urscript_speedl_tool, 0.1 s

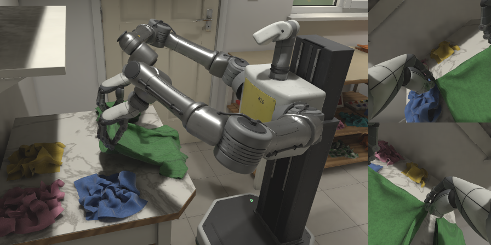R -237 540 1029, -9 100 -2, -97 -9 -23, 0, tips 18 48 132, 25 63 135, 6 61 134, -11 58 131. L -191 538 828, -9 100 -1, 97 9 23, 0, tips 18 -48 133, 25 -61 136, 6 -56 133, -11 -54 131. Base. Camera 1457, 2 49 87, 100 -5 0

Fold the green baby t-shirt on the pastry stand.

speedl(in_tool([-0.004, 0.043, 0.046, 0.15, -0.07, -0.01]), a=5) # right
rq_move(255) # right
set_thumb([0.000, 0.000, 0.000]) # right
set_index([0.000, 0.000, 0.000]) # right
set_middle([0.000, 0.000, 0.000]) # right
set_ring([0.000, 0.000, 0.000]) # right
speedl(in_tool([0.004, -0.043, 0.046, -0.16, 0.07, 0.00]), a=5) # left
rq_move(255) # left
set_thumb([0.000, 0.000, 0.000]) # left
set_index([0.000, 0.000, 0.000]) # left
set_middle([0.000, 0.000, 0.000]) # left
set_ring([0.000, 0.000, 0.000]) # left
set_base([0.000, 0.000, 0.00])
